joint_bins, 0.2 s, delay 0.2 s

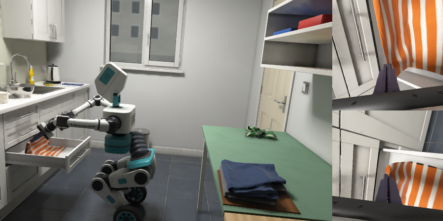R joints 104 27 -119 89 -132 51 -3, 699 -146 632, 77 -1 -64, -64 0 -77, 3. L joints 97 22 -109 85 45 -57 -7, 701 96 632, 77 -1 -63, -63 1 -77, 2. Torso joints 22. Base. Camera -404 2007 1353, 4 -98 -20, -100 -6 7

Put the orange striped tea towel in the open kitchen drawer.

126 133 128 141 118 135 138 10 126 133 127 142 120 121 137 6 128 128 128 128
